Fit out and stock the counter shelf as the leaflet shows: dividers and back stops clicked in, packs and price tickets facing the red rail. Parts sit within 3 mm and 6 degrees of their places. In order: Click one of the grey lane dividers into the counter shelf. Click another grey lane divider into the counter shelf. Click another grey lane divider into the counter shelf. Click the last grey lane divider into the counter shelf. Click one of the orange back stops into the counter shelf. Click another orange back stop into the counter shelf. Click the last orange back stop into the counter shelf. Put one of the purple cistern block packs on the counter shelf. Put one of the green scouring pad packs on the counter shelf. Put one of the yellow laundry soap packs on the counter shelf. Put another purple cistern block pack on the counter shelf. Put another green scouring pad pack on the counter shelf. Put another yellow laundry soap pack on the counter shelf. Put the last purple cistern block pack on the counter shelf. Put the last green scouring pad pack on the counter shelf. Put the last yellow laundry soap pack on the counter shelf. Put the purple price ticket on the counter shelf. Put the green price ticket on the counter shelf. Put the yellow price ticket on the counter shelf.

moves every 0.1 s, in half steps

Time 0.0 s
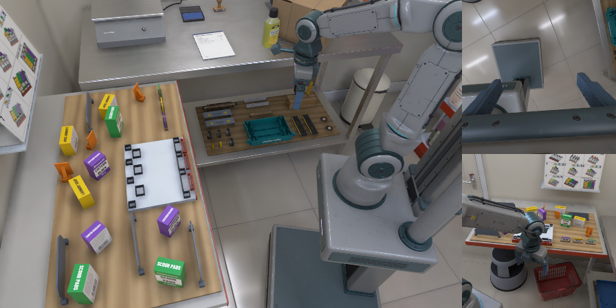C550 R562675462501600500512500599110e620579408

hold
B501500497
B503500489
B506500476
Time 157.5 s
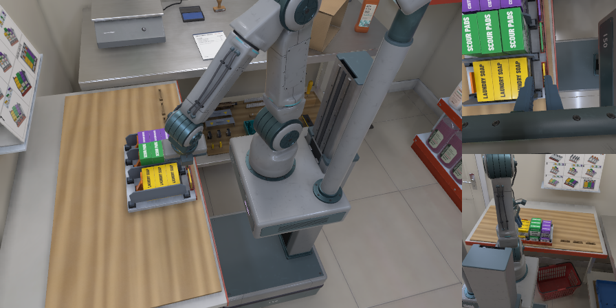C550 R476692410493595530597500524015e538579425

R456404492451500488540
R460428492461500490540
R468456495474500495535
R482482498486500497500
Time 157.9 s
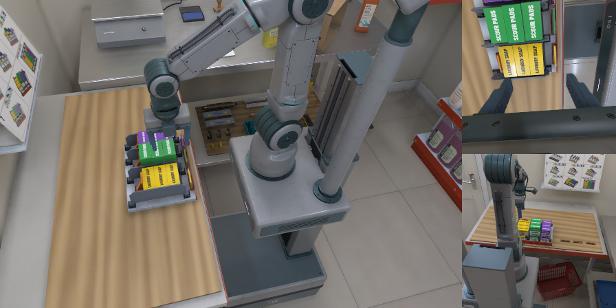C550 R468677409500600502597500524090e544579430

hold
hold
hold
hold
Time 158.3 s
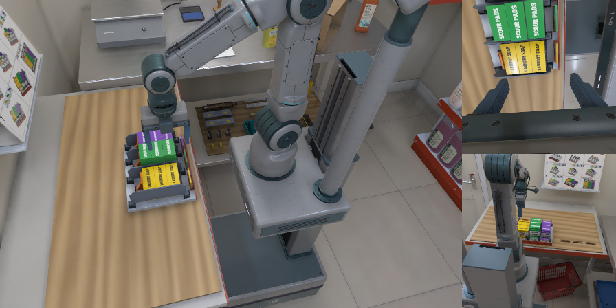C550 R467676409500600500597500524090e543579429

hold
hold
hold
hold
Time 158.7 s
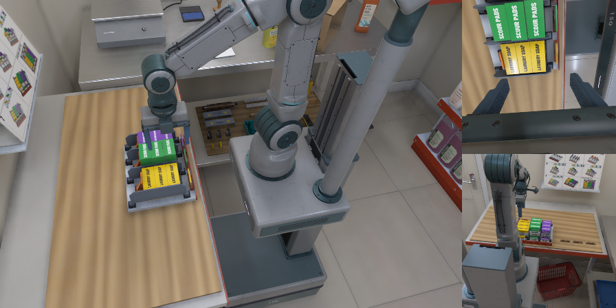C550 R468676409500600500597500524090e543579429

hold
hold
hold
hold
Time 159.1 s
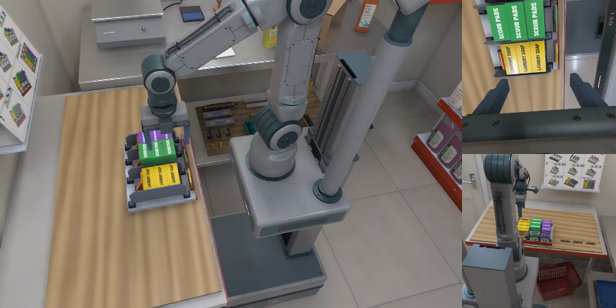C550 R468676409500600500597500524090e543579429

done
